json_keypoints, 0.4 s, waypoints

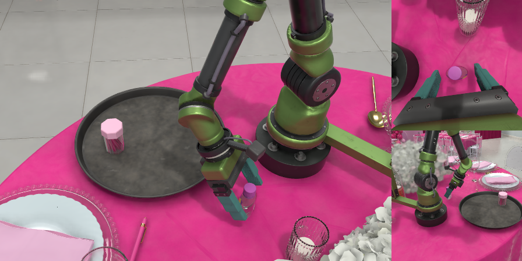R 204 13 807, -13 51 -85, 97 25 0, 80. Camera 638 221 1475, -55 -43 -72, -64 77 2
{"arm": {"points": [220.5, -48.0, 908.9, 155.8, 0.2, 806.9, 252.9, 25.3, 806.4]}}

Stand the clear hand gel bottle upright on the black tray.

{"arm": {"points": [218.4, -41.8, 896.9, 173.9, 11.4, 794.5, 232.3, 26.5, 794.7]}}
